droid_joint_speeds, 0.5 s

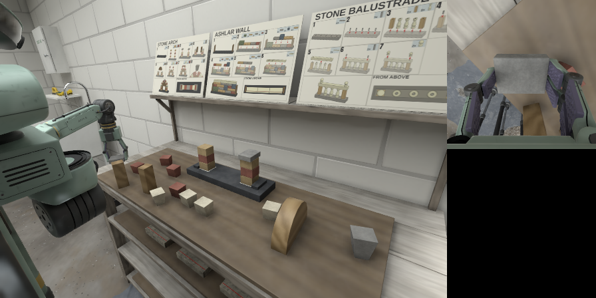R joints -97 99 81 79 -97 -100 142, 543 493 101, 0 0 -100, 82 -58 0, 69. Torso joints 601. Base. Camera 136 -551 498, 70 61 -37, 63 -77 -7

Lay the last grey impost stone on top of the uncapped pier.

[0.21, 0.17, -0.10, 0.21, -0.20, -0.08, -0.76, 0.48, 0.002, 0.000, 0.000, 0.000]
